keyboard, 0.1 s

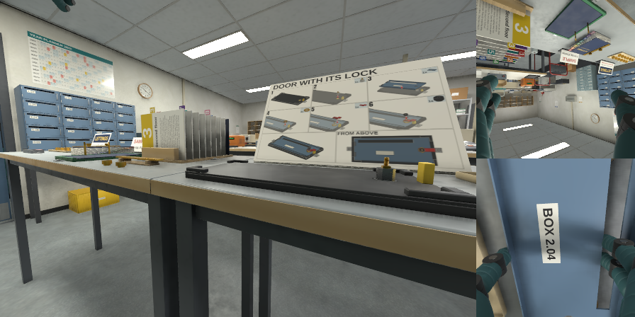R 529 30 98, -7 100 5, 86 9 -49, 99, tips 0 -59 146, 12 57 147, -12 57 147. L -403 -275 338, -9 50 86, -100 -8 -6, 126, tips 0 75 145, 12 -74 147, -12 -74 147. Base. Camera 60, 0 9 100, 100 0 0

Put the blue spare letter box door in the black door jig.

R> a4 r11 w1 x15
